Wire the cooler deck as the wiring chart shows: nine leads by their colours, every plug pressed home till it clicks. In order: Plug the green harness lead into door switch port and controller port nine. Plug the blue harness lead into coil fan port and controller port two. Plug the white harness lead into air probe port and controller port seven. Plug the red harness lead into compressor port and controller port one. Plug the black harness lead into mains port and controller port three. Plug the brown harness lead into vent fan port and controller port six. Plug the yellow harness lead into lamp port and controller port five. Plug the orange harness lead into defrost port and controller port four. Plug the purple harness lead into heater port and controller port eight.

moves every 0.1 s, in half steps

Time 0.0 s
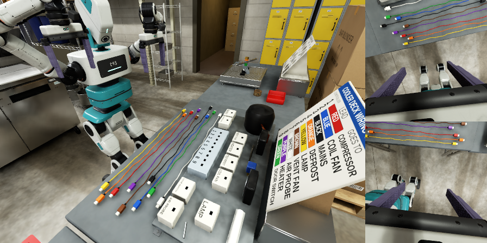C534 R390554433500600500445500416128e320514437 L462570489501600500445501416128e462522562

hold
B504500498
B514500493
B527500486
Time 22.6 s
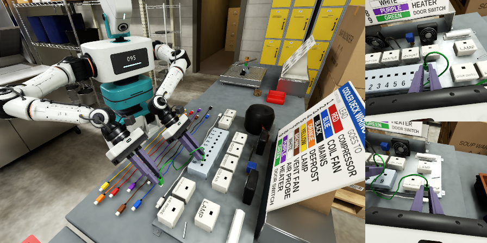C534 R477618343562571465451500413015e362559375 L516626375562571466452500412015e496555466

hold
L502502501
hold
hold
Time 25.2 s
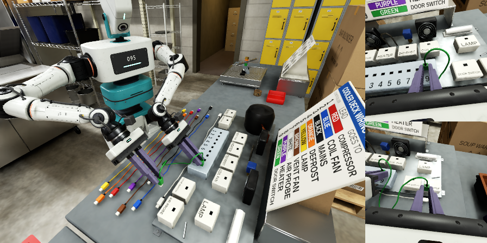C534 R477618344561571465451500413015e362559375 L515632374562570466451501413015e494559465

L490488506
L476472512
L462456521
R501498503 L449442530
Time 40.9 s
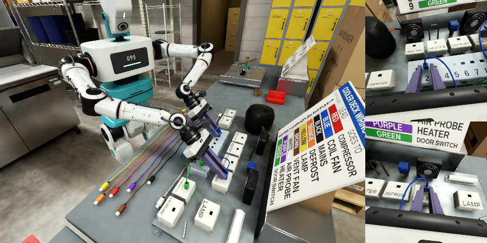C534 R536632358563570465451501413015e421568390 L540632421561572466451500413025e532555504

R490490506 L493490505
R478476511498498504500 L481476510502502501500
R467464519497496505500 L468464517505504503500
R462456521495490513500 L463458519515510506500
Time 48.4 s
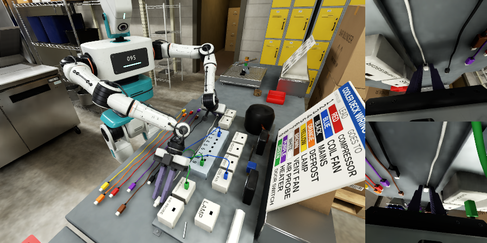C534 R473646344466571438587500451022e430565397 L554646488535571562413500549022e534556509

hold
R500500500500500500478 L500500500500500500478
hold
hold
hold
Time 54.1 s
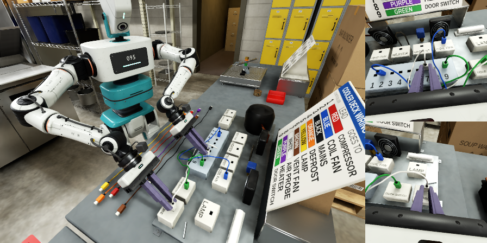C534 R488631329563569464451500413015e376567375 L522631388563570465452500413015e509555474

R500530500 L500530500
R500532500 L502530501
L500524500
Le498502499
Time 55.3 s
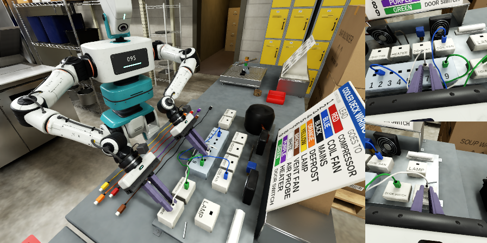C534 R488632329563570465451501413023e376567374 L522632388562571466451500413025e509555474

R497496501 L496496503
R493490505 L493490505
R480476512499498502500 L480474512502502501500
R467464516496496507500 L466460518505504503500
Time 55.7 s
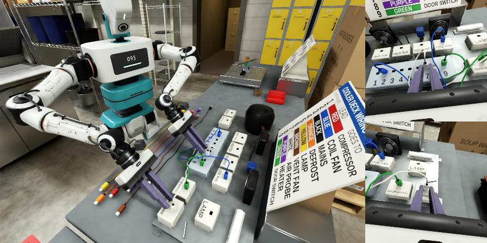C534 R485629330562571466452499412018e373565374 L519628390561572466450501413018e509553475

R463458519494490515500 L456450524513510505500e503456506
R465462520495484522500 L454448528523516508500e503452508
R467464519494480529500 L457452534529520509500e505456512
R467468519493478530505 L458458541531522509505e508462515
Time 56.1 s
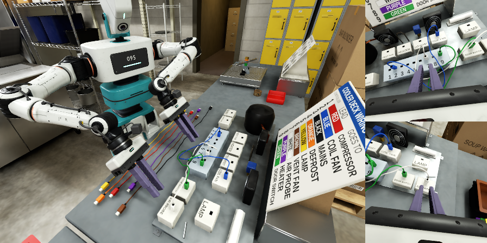C534 R477620335553579469464488407018e369558374 L509617396553580472440513421018e511543477

R467468521491478531500 L462468552531522509500e512466520
R464472522491478531500 L466478561531522509500
R463474524492478532500 L471486568531522509500
R462482525492478532500 L476494571531522509500
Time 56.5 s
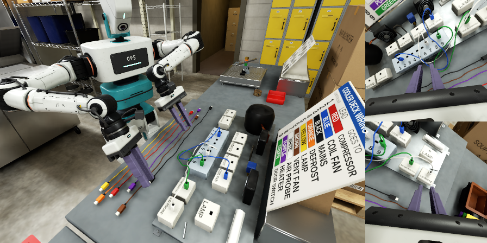C534 R469614340539588471484475404023e369552374 L502613410544588483426524437023e514537481

R461488527492478532500 L480500573531522509500
R458492528492478532500 L481502576532522508500
R458494528491478529500 L482504574532522508500e513490518
R458498528491478529500 L484506575531522509500
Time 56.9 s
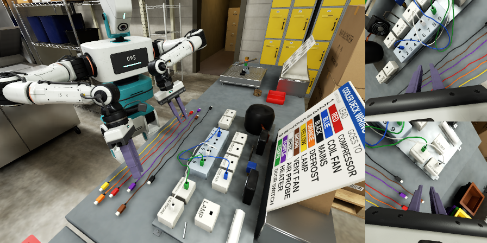C534 R461613345525592471504469405023e370548374 L499613424537593495417531455023e518535486

R457502530492478532500 L485506576533522510500
R459506531492478532500 L488508575533522510500
R460506529491478531500e512482502 L489510573531522509500
R459508531491478531500 L488512575531522509500
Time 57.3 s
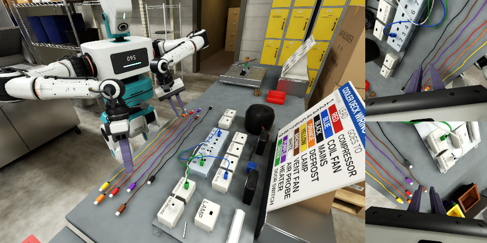C534 R452613352508594467528466410023e371545375 L496615440531594511408533477023e521536490

R461510532493478530500 L492512577532520508500
R461512532493480530500 L495514574532520508500
R460514529492480532500 L498518573531522509500e509508509
R463518528491478531500 L502520573531522509500e510504512
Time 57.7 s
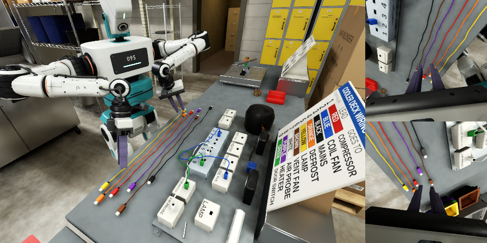C534 R443616359491591460552470420023e375543375 L495618459528591530404529503023e524539493

R466524530491478531500 L506522571529522509500e504494509
R469528529492478532500 L511526569531522509500e503500506
R479536523493478530500 L518528566531522509500e508514506
R489542517493478530500 L524534562531522509500
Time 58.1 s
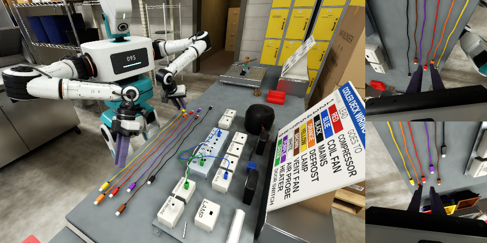C534 R437623365478585452571480432023e382544375 L498624474529584545405519525023e525539495

R494548511491478531500 L529538560530522507500
R498550504491478531500 L531540557530522507500
R496546495491480529500 L529540553529522509500
R493540487493480526500 L527538548528520508500
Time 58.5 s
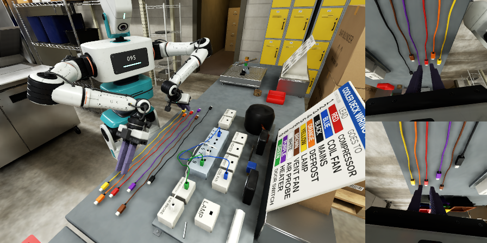C534 R436632365469576443582492444023e394549376 L504632484532576557409507541023e528547496

R493530487494484520500 L518528534520514506500
R494518490496490512500 L510518519512508504500
R497508494499496506500 L504508509
hold
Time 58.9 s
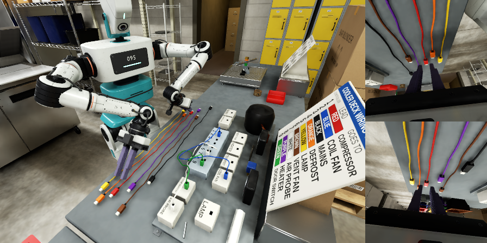C534 R435637363465571439587500451023e398552377 L506636490534570562412499548023e528551496

hold
hold
hold
R497502494 L503502506
R490506484 L508508515
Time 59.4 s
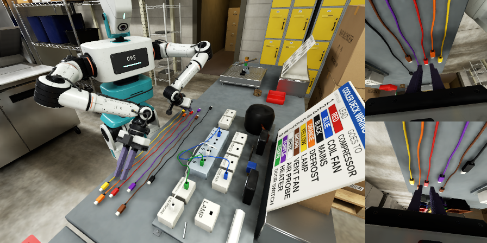C534 R435637362465571439587500451023e398552377 L507636490534571562412500548023e528551496

R483514468e480498494 L517516529
R478524459e480502494 L522526541
R481532467 L518534534
R489538483 L510538519
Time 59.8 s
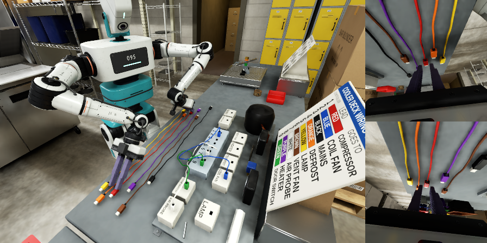C534 R430643355465571439587500451023e394553376 L511643498534571562412500548023e531553501

R495530493 L503530508
R501518498 L501518503
R502508501 L500508500
hold
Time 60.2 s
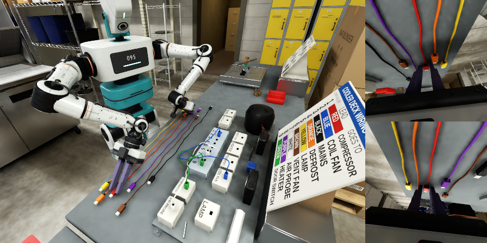C534 R430646354465571439587500451023e395556376 L511646498534571562412500548023e531556501

hold
R500500500500500500477 L500500500500500500477
L500500500
hold
hold
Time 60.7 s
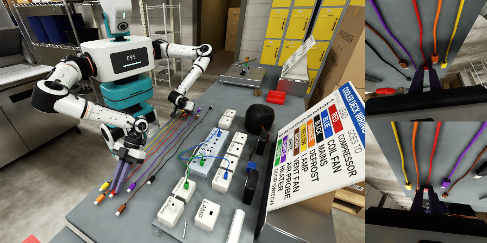C534 R430646354465571439587500451015e395556376 L511646498534571562412500548015e531556501

hold
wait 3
R500492500501502498500 L500498500498500499500
R503482504501504494500 L499492497495496497500
R508458511503510486500 L497482496487490495500
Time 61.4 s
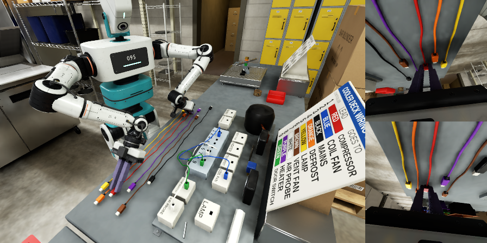C534 R430645355466572439586498450015e394555376 L511646498534571561412501547015e531555502

R517434520507516479500 L496472495479484493500e513466532
R533426533509520473500e479460498 L497464494472480492500e515454544
R547430545508522472500e496464503 L499460493471478491500
R558440553509522471500e511472506 L502460492471478491500
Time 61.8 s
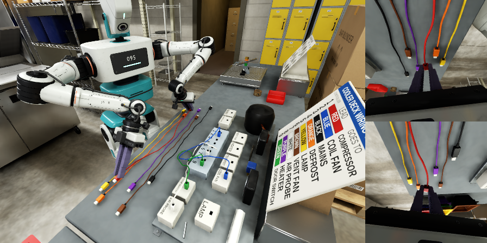C534 R437630361473581448577486438015e389547375 L510638496530581551407514533015e534547511

R565452557509522471500 L505462491471478491500
R570458557509524471500 L508462489471476491500
R572462560509524471500 L514466489471476491500
R574466561509522469500 L522470489471478491500
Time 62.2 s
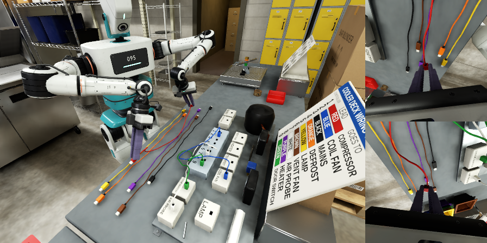C534 R452620374484589457560474424015e394544377 L512630494528589536404526512015e537540524

R574468561509522469500e528486510 L526472489471478491500
R575470559509522469500 L530474486471478491500
R577470560509520469500 L532478487472478490500
R576474562509522469500 L534482486472478490500
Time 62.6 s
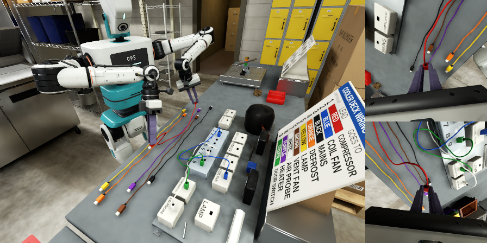C534 R468613387498594465540468414015e402542380 L518624492529593520406532489015e537538538

R577476560508522468500 L535486484471478491500
R579480561507522470500 L535488484471478491500
R579482561509522471500e543494522 L536488483469478491500
R579484561509522469500 L535490480469478491500
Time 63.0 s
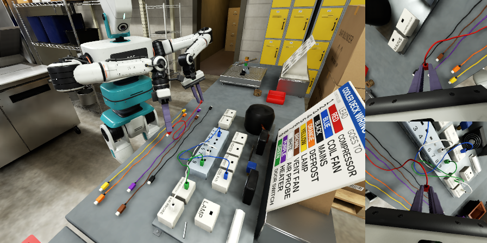C534 R483609399512594469520467408015e411542384 L525622489533594507411533469015e536540551

R579486561509520469500 L534490482469478491500
R580490562509520469500 L534492482470478489500
R581494560508522468500 L536492483470478489500
R583496561508522468500 L538494484471478491500
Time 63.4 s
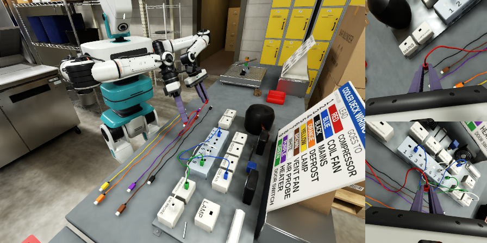C534 R503606414530591471494472404015e421543390 L534620484541591489422529445015e534544560

R582498559509522469500e547510536 L538494484471478491500e490512533
R583500557509522469500 L536496483469478491500e491512527
R585498553508520468500 L534494482469480491500
R590500544508520468500 L536496483469478491500
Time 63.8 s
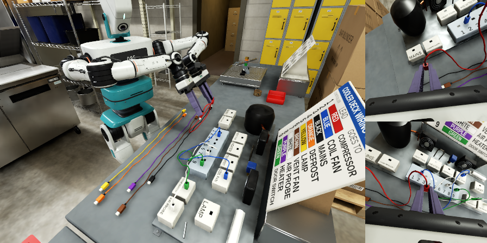C534 R519606425543585471475480405015e432546399 L541619481548585478432520429015e532547566

R592504532508522468500 L538498484469478491500
R588512509508522468500 L537500485471478491500
R574526491507520470500 L533498488472480492500
R549554483506514476500e510542512 L526498493479486493500e495508509
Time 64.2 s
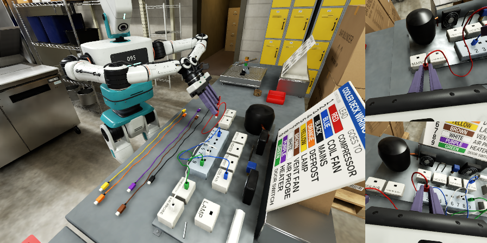C534 R540609430558574466454495411015e440554408 L550618477559574468448504415015e532551569

R527576487504508484500e503546506 L515500497487492495500e497502505
R512574490 L507500499495496497500e500502500
R505560494 Le500504500
R505534494500500500500
